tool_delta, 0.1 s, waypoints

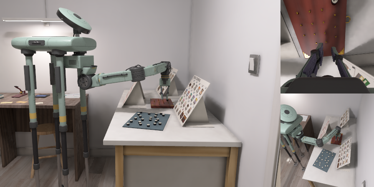R 197 382 1872, 1 100 0, 99 -1 -13, 25. Base. Camera 462, 0 19 98, 100 -1 0

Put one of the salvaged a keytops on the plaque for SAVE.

R351477500501500516500 B500500500
